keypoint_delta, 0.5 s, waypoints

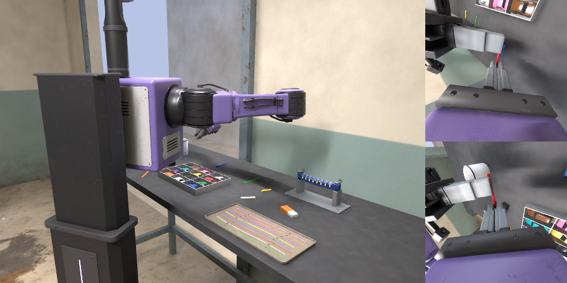R -63 294 1305, -51 71 49, 51 71 -49, 6. L -39 293 1350, 51 71 -48, -51 70 49, 3. Base. Camera 434, 0 24 97, 100 0 0

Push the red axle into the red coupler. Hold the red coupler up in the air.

R500500500504505497498496503 L489500489502498497497504501 B500500500
